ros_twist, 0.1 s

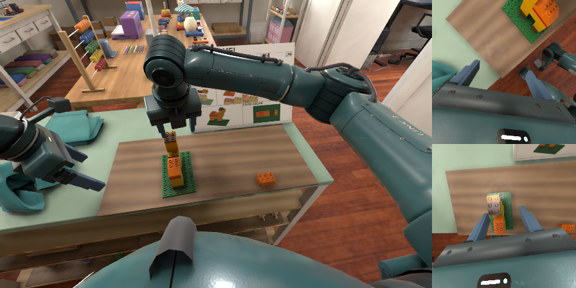R 476 25 893, 31 5 -95, 16 -99 0, 65. L 395 233 870, 20 -28 -94, -82 -57 0, 100. Base. Camera 109 -13 1208, 68 -12 -72, -17 -99 0

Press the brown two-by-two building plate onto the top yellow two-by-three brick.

right_twist: {linear: {x: -0.089, y: -0.194, z: 0.024}, angular: {x: 0.01, y: -0.04, z: 0.94}}
right_gripper: {position: 0.078}
left_twist: {linear: {x: 0.000, y: 0.000, z: 0.000}, angular: {x: 0.00, y: 0.00, z: 0.00}}
left_gripper: {position: 0.100}
cmd_vel: {linear: {x: 0.000, y: 0.000}, angular: {z: 0.00}}
